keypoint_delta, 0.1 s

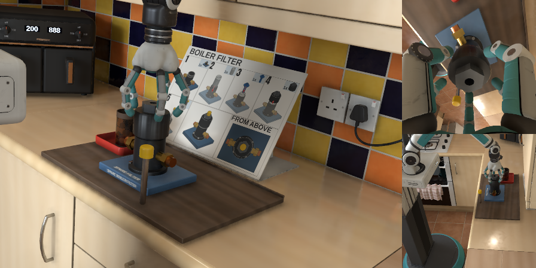R -78 298 1089, 0 100 0, 81 0 -58, 92, tips 0 -54 146, 51 -17 146, 32 43 146, -31 44 146, -52 -16 146. Base. Camera 477, 3 30 95, 99 -11 0

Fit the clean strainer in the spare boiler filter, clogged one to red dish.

R499466500496500481504500518t500504500i496502500m497497500r502496500l504501500 B500500500
